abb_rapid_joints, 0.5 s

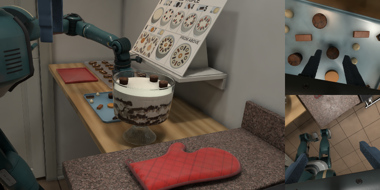R joints 159 61 -110 111 -43 116 -125, 280 -281 394, 0 1 -100, 0 -100 -1, 110. L joints 91 60 -99 107 -100 78 -112, 467 297 52, 13 5 -99, 34 -94 0, 46. Torso joints 399. Camera 391 -877 487, 12 93 -35, 99 -10 7
T_ROB_R: MoveAbsJ [158.5,60.8,-109.9,110.6,-43.4,115.7,-124.9], vmax, fine, tool0;
T_ROB_R: g_MoveTo 110.0;
T_ROB_L: MoveAbsJ [90.8,60.3,-99.5,106.5,-99.6,78.3,-112.2], vmax, fine, tool0;
T_ROB_L: g_MoveTo 45.6;
Set_torso [399.2];

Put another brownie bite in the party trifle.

T_ROB_R: MoveAbsJ [158.5,60.8,-109.9,110.7,-43.4,115.7,-124.9], vmax, fine, tool0;
T_ROB_L: MoveAbsJ [89.0,59.2,-102.5,105.1,-101.7,74.1,-111.5], vmax, fine, tool0;
T_ROB_L: g_MoveTo 42.6;
